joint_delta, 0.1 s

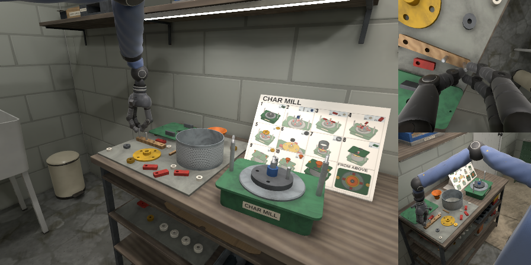R joints 101 -5 -120 74 -61 22 48, 802 209 72, -6 4 -100, -54 84 6, 0, tips 0 -10 176, 15 13 178, -15 4 175. Torso joints 734. Base. Camera 351 -758 433, 61 71 -35, 76 -65 1

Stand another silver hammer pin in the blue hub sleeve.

R519506498518503504499500t500506497i500492497m500498500 T501 B500500500
